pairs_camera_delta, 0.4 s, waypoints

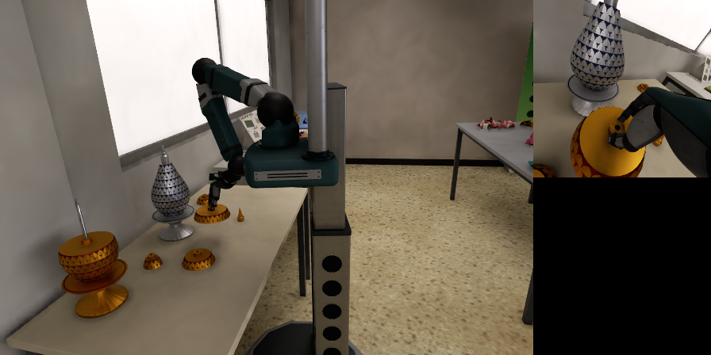R -225 115 1358, -29 94 18, -40 -29 87, 14, tips 15 26 125, 15 65 126, 6 45 63. Base. Camera 677, -6 -95 -31

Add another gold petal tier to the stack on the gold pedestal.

position x=-71 y=-8 z=-76 rotation rx=-1.3 ry=-14.4 rz=-4.6 grip=-14 thumb thumb_x=+1 thumb_y=+13 thumb_z=-3 index index_x=+2 index_y=-13 index_z=-4 middle middle_x=+0 middle_y=+0 middle_z=+0 | base forward=+0 left=+0 turn_left=+0.0
